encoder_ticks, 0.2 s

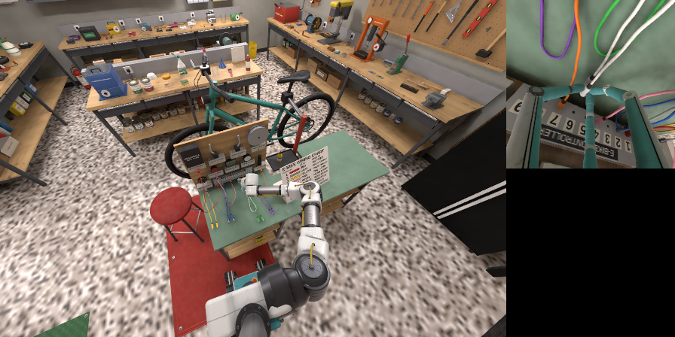R joints 69 37 -104 89 47 -45 -25, 688 -139 31, 45 15 -88, -17 98 8, 5, tips 0 -19 198, 3 2 199, -4 1 199. Torso joints 488. Base. Camera 12 -30 1167, 57 -17 -80, -30 -95 -1
2838,2471,862,3061,2585,1541,1759,5,0,-19,198,3,2,199,-4,1,199,488,0,0,2048

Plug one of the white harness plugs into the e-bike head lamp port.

2836,2469,860,3057,2582,1544,1761,15,0,-8,195,-15,-8,190,15,-8,190,488,0,0,2048
